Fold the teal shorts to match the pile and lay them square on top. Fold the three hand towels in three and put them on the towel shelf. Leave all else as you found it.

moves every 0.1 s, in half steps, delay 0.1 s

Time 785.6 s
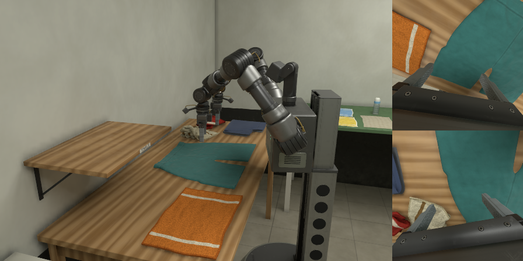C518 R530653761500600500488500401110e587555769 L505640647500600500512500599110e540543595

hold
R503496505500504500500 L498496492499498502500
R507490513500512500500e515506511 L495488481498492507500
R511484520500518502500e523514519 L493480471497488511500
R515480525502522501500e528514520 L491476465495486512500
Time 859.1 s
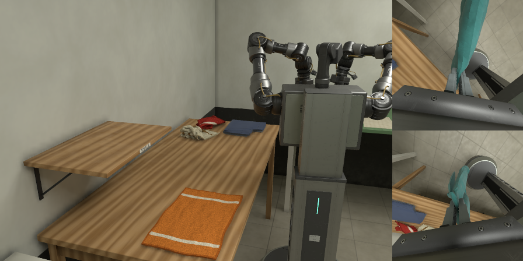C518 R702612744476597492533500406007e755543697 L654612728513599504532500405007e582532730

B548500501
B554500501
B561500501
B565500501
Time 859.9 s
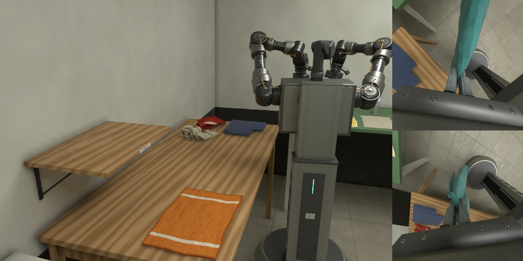C518 R713613796476597491533500406007e765543748 L664613779513599504533500405007e593532781

B573500500
B572500500
L500500500 B568500500
B564500501
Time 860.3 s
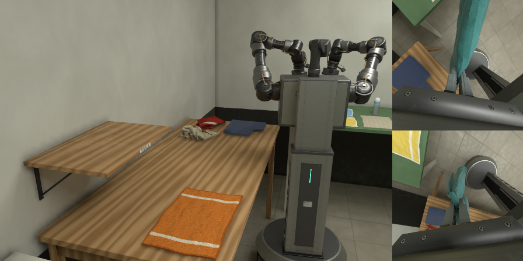C518 R719613826476597491533500406007e771543777 L671613809513599504533499405007e599532810

B559500501
B553500500
B546500500
B539500500
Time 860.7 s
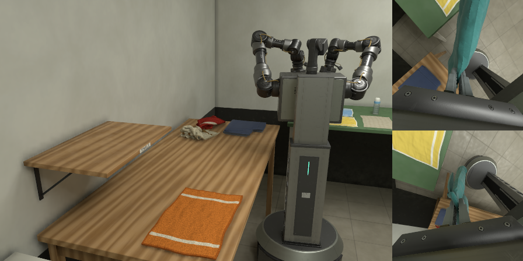C518 R724613850476597491533500406007e776543800 L676613833513599504533499406007e603532832

B532500500
B524500500
B515500500
B506500501
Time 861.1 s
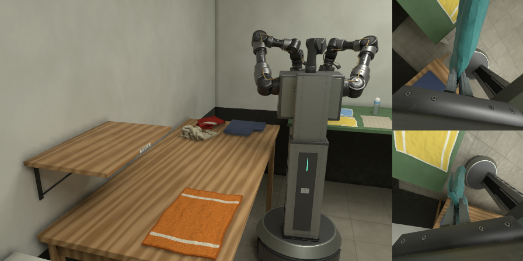C518 R725613859476597491533500406007e778543811 L677613842513599504533499406007e606532843

B501500505
B499500514
B500500525
R497500503 B500500537
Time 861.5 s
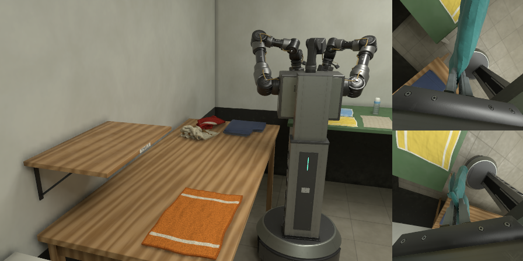C518 R721612860476597491537500407007e776543815 L674612841513599505536500407007e602532840

L495500503 B500500547
B500500556
L495498497 B500500564
B500500571
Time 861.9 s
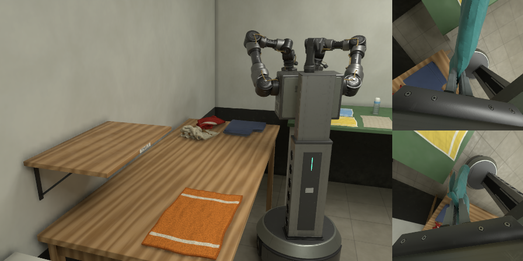C518 R702613868478597487551500414007e763543832 L658613842512599506551500414007e587532829

R498498500500498500500 B500500575
L498500499500498500500 B500500578
B500500582
R500498498 B500500583
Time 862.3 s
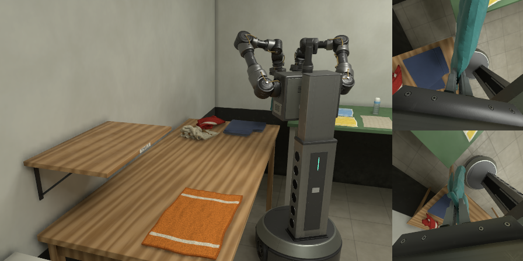C518 R673613873482597482570500428007e740543851 L636613838510599509569499428007e570532809

B500500581
B500500579
B500500574
B500500569
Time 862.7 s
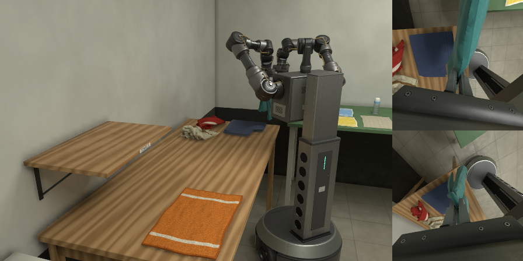C518 R643613871486597478584500446007e713543865 L615613828508599511584499446007e558532785

B500500562
B500500554
L502498500 B500500547
B500500536
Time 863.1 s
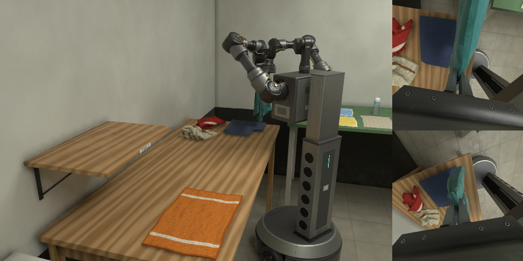C518 R622613865490597476592500461007e693543872 L602613818506599512592499460007e552532767

R504500501 B500500525
B500500514
R505498503500502500500 L504498501500502500500
hold
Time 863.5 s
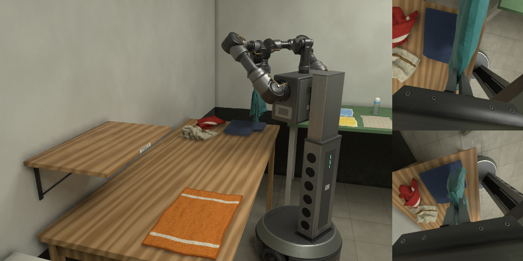C518 R616613863491597476594500465007e687543873 L599613815505599513593499464007e551532761

R502498501
hold
hold
hold
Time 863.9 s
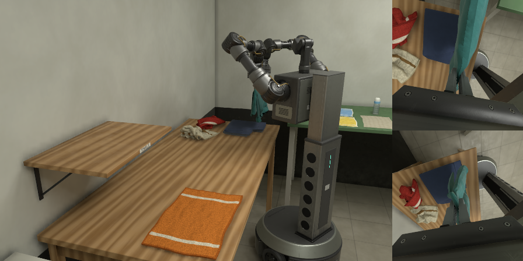C518 R617613863491597476593500464007e687543873 L599613815506599513593499464007e552532761

hold
hold
hold
hold
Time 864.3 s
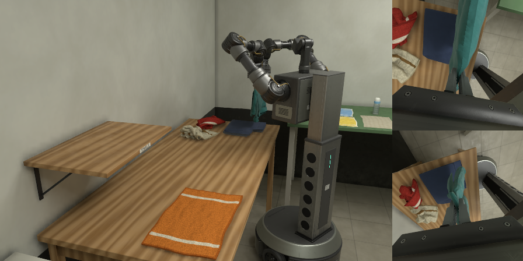C518 R617613863491597476593500464007e687543873 L599613815506599513593499464007e552532761

hold
hold
hold
hold
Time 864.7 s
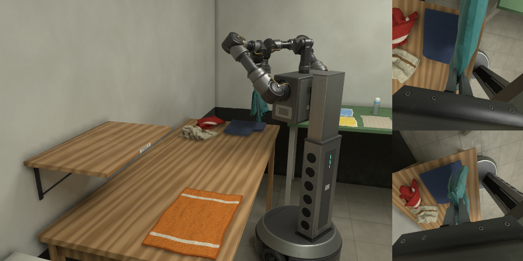C518 R617613863491597476593500464007e687543873 L599613815506599513593499464007e552532761

hold
hold
hold
hold
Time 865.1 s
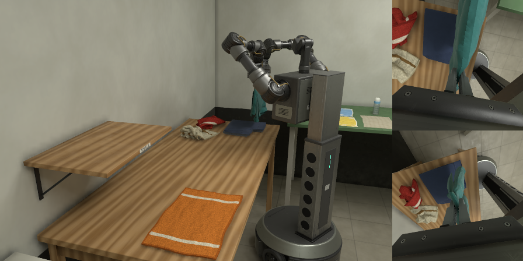C518 R617613863491597476593500464007e687543873 L599613815506599513593499464007e552532761

hold
hold
hold
hold
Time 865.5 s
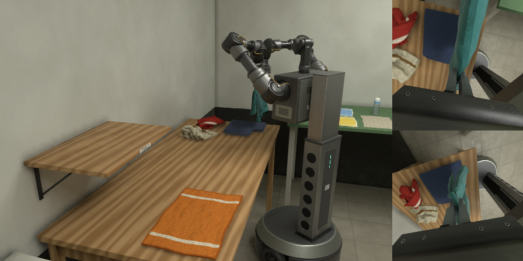C518 R617613863491597476593500464007e687543873 L599613815506599513593499464007e552532761

hold
hold
hold
hold
